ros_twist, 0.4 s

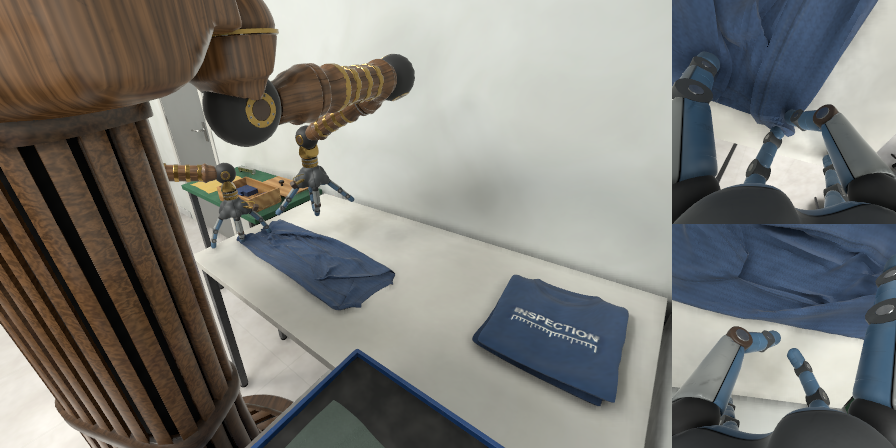R 660 -95 143, 0 0 -100, 85 53 0, 21, tips 0 -20 179, 145 0 159, 0 20 179, -146 0 157. L 596 234 19, -4 -4 -100, -75 -66 6, 0, tips 0 15 177, 117 0 177, -1 -5 179, -116 0 177. Base. Camera -422 -579 694, 83 31 -47, 31 -95 -8

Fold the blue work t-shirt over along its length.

right_twist: {linear: {x: 0.024, y: 0.014, z: -0.002}, angular: {x: 0.00, y: 0.00, z: 0.00}}
right_gripper: {position: 0.036}
right_thumb: {thumb_x: 0.000, thumb_y: -0.024, thumb_z: 0.000}
right_index: {index_x: 0.000, index_y: 0.000, index_z: 0.000}
right_middle: {middle_x: 0.001, middle_y: 0.022, middle_z: -0.001}
right_ring: {ring_x: 0.000, ring_y: 0.000, ring_z: 0.000}
left_twist: {linear: {x: -0.001, y: 0.001, z: 0.014}, angular: {x: 0.05, y: -0.10, z: -0.08}}
left_gripper: {position: 0.000}
left_thumb: {thumb_x: 0.000, thumb_y: 0.000, thumb_z: 0.000}
left_index: {index_x: 0.000, index_y: 0.000, index_z: 0.000}
left_middle: {middle_x: 0.000, middle_y: 0.000, middle_z: 0.000}
left_ring: {ring_x: 0.000, ring_y: 0.000, ring_z: 0.000}
cmd_vel: {linear: {x: 0.000, y: 0.000}, angular: {z: 0.000}}
